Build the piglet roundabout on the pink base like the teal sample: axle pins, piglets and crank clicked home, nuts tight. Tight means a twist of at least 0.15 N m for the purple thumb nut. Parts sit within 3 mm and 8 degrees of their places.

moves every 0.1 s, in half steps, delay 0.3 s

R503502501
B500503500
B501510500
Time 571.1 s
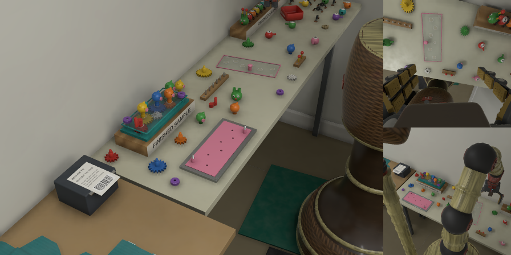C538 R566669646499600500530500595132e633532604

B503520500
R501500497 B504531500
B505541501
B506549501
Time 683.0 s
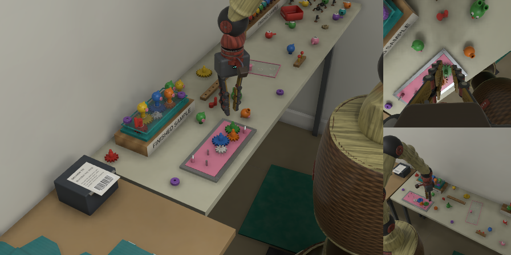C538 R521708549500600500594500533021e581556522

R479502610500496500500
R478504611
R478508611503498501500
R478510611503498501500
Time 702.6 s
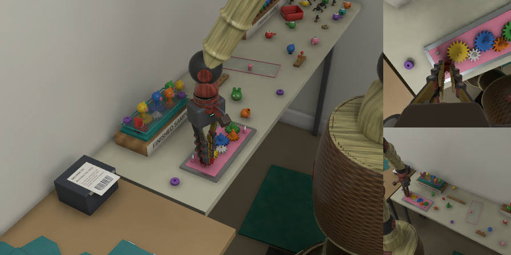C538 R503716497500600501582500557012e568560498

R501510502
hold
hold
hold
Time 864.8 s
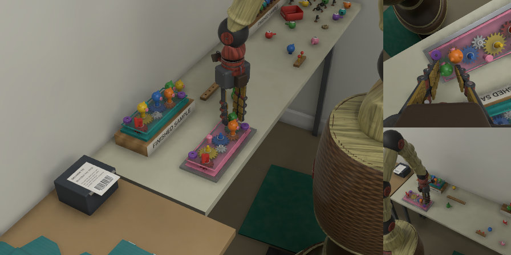C538 R523713536500600500417500445037e573553519

hold
R502484503
R504468502
R503462505500498500500
R506470506500492500500
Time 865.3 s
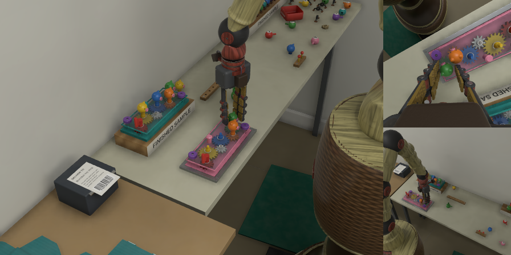C538 R523712536501600500417501445037e574552519

R505482511498482501500
R507494514498476501500
hold
hold
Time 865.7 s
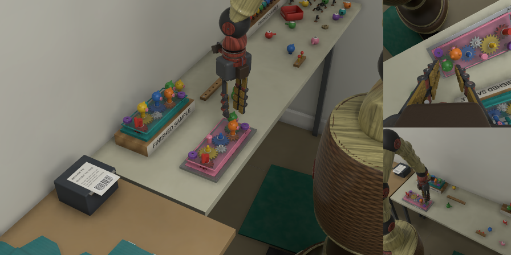C538 R523705537500600501420500440037e579548517

R504502502500498500500
R504502502500498500463
hold
R502502503497500499500
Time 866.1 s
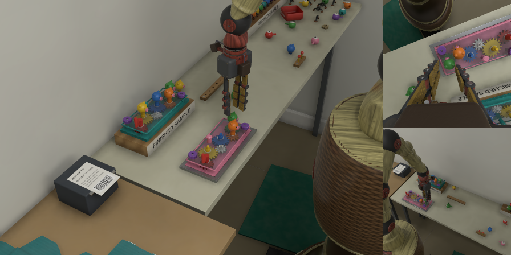C538 R523705538500600501425500434037e580548517

hold
hold
R504502502
hold
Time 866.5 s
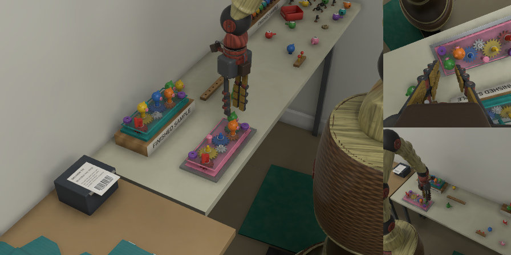C538 R523705538500600500425500434034e580548518

hold
hold
hold
R502506503
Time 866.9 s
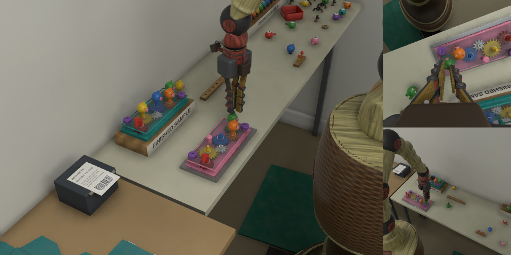C538 R524705538500600500425500434002e580548518

R502512503
R502516503
R504518502
R504520502
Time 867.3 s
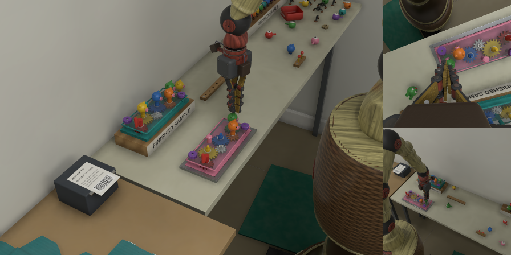C538 R523706538500600500425500434000e579549518

R504524502
R504528502
hold
hold
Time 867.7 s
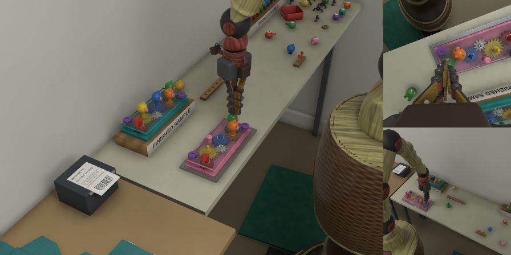C538 R523708538500600500425500434000e578550519

R505506504
R506488506
R512470518500506500500
R525458534501514502540
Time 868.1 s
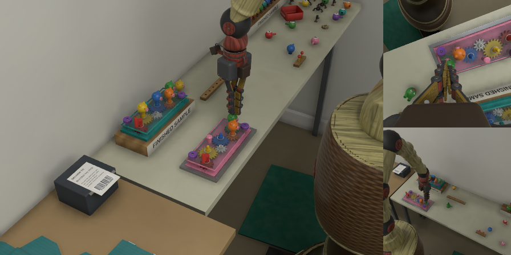C538 R523707538500600499425500434000e577550519

R540464560501526502540
R547476582500532500540
R550488594499536498540
R547494596499538498540
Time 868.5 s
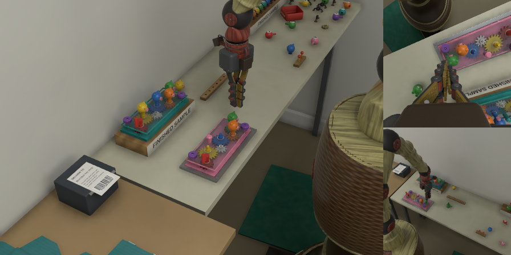C538 R527701544499600500419500441000e585546519

R549498595499538498538
R550500594501538497500
R552504593502538499500
R550506594502538499500
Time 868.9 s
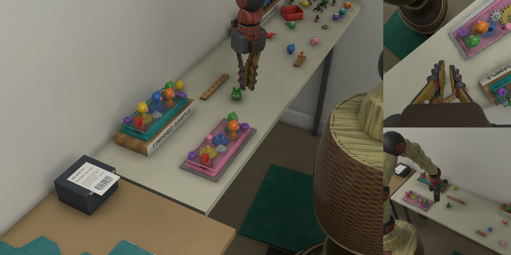C538 R537698563499600499407499464018e590546527

R550508594502538499500
R550510594501538497500
R550510594501538497500
R550512594501538497500
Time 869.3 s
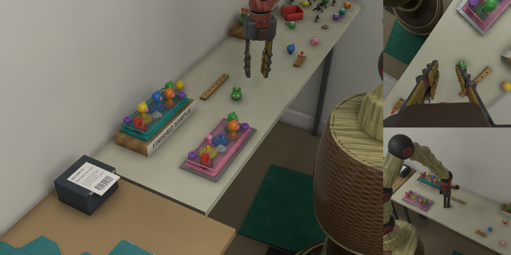C538 R547699581499600500400499490041e593549536

R549512592502538499500
R549514592502538499500
R549514592502538499500
R550514594502538499500
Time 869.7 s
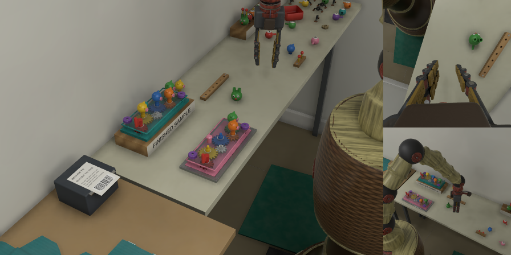C538 R557700600500600499402500517041e596553547

R550516594502538499500
R550516594500538500500
R549518592499538498500
R549518592501538497500
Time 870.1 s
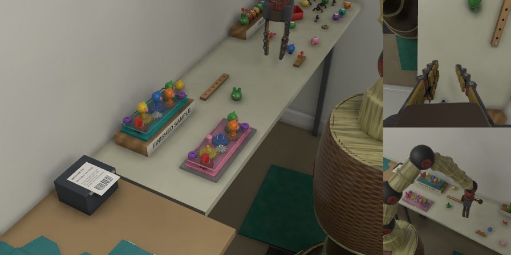C538 R567702618500600500410500543041e600559558

R549520592502538499500
R549520592502538499500
R548524591502538499500
R546528587502536499500
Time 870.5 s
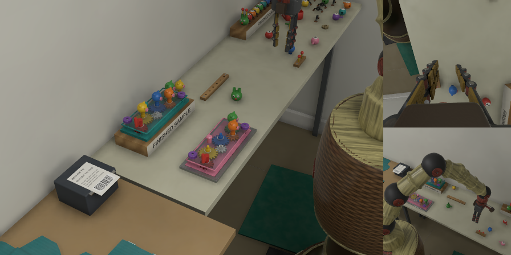C538 R577705637500600499425500566041e604567569

R536528569502528499500
R528526549502520499500
R514518524
hold
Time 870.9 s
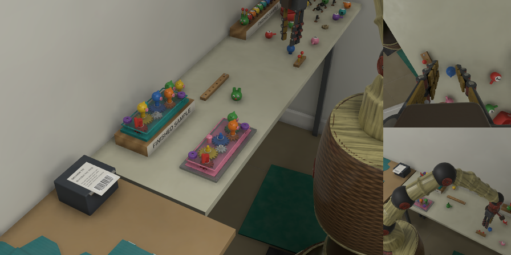C538 R586710654500600499443501582041e608578580

hold
hold
R504516502500506500500
R503528505500510500500
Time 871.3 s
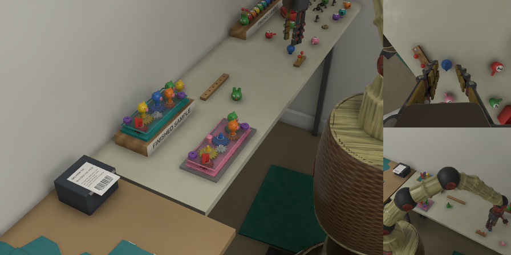C538 R587712657500600499447500585041e609580582

R502538503500510500500
R501538504
R501538502
R501532502
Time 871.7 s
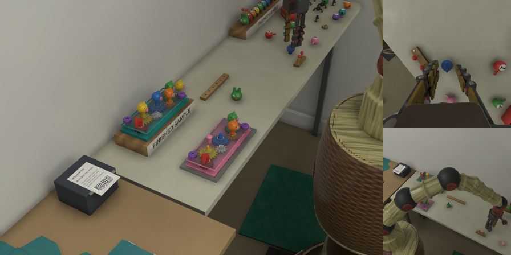C538 R588716657500600500451500587041e609583584

R501518502
hold
hold
R503504501500500500484
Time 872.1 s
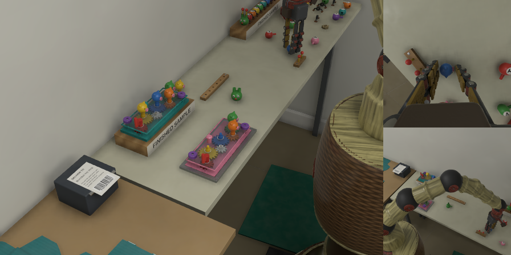C538 R588722657500600500452500588041e608586585

hold
R502504503
hold
hold
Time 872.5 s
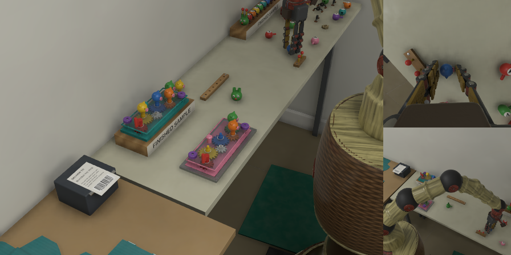C538 R588722657500600500452500588041e608586585

hold
hold
hold
hold
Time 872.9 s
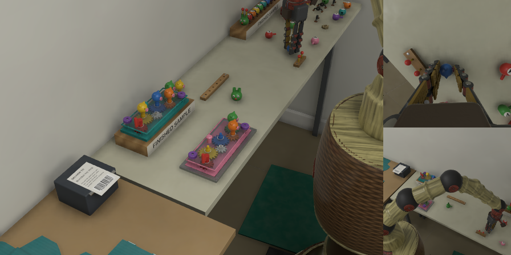C538 R588722657500600500452500588032e608586585

R501502502500500500490
hold
hold
hold
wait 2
